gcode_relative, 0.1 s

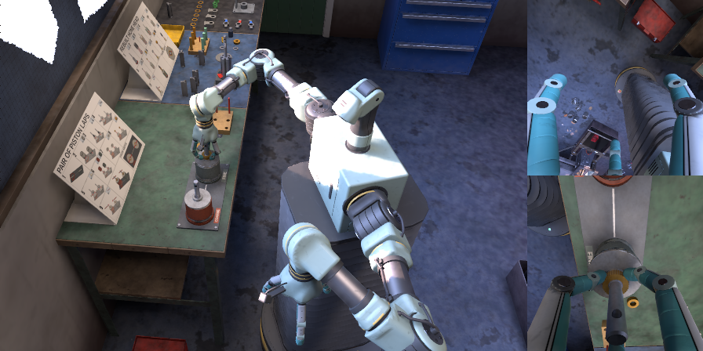R 390 -437 119, 2 1 -100, 64 -77 0, 30, tips 0 -23 146, 22 9 146, -18 15 145. L 305 367 385, 0 0 -100, 72 -70 0, 142, tips 0 82 147, 71 -41 147, -71 -41 147. Base. Camera 533 850 1390, -19 -65 -73, -97 25 2

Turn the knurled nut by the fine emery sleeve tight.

T1 G91 G1 X0.0 Y0.0 Z0.0 A0.0 B0.0 C0.0 S15.3
T1 M100 (index) -0.7 1.2 0.0
T1 M100 (middle) -0.9 -1.3 -0.1
